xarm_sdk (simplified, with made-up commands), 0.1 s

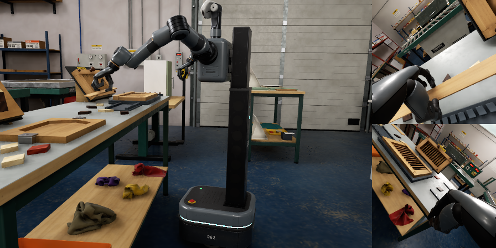R 397 -483 995, 1 1 -100, 87 49 1, 0, tips 17 41 123, 24 52 125, 6 50 124, -13 41 61. L 557 448 939, 1 1 -100, -92 -39 -1, 15, tips 17 -24 108, 26 -66 109, 6 -45 64, -13 -42 57. Base. Camera -316 1897 1051, 27 -95 -17, -96 -28 2
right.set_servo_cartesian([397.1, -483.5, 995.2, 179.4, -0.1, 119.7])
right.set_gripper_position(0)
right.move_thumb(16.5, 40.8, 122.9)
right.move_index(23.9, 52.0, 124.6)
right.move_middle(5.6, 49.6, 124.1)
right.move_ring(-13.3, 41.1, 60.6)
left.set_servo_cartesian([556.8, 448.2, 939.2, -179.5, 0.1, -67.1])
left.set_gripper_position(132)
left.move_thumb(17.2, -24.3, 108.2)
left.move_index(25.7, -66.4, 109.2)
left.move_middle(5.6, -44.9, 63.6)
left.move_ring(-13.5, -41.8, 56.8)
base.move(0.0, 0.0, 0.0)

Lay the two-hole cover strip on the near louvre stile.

right.set_servo_cartesian([397.1, -483.5, 995.1, 179.4, -0.1, 119.7])
right.move_thumb(16.6, 43.1, 122.2)
right.move_index(23.9, 49.7, 124.1)
right.move_middle(5.6, 48.8, 123.2)
right.move_ring(-13.3, 41.0, 60.7)
left.set_servo_cartesian([548.8, 395.2, 938.8, -179.8, 0.0, -67.2])
left.set_gripper_position(0)
left.move_thumb(17.6, -28.0, 106.3)
left.move_index(25.3, -62.2, 107.3)
left.move_middle(5.6, -44.4, 64.2)
left.move_ring(-13.2, -41.0, 57.2)
